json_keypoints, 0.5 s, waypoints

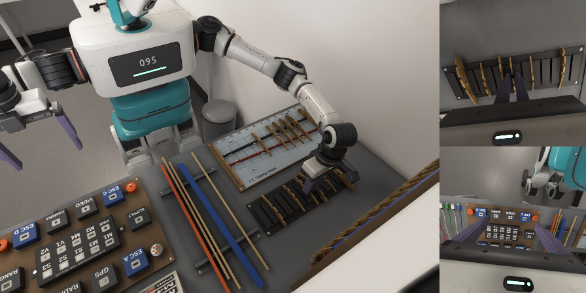R 270 -316 1052, 0 0 -100, 0 100 0, 128. L 584 337 834, 0 0 -100, 4 -100 0, 13. Base. Camera 799 -117 1535, -56 30 -77, 47 88 1
{"right": {"points": [269.6, -315.8, 1171.5, 269.6, -389.8, 1051.5, 269.6, -241.8, 1051.6]}, "left": {"points": [584.7, 337.4, 953.6, 585.0, 320.7, 833.6, 583.7, 354.0, 833.6]}, "base": [0.0, 0.0, 0.000]}

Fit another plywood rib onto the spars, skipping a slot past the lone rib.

{"right": {"points": [269.9, -315.3, 1171.5, 269.8, -389.2, 1051.4, 269.9, -241.2, 1051.5]}, "left": {"points": [584.5, 339.0, 947.6, 585.1, 328.2, 827.7, 584.1, 348.5, 827.5]}, "base": [-0.6, 0.0, 0.000]}
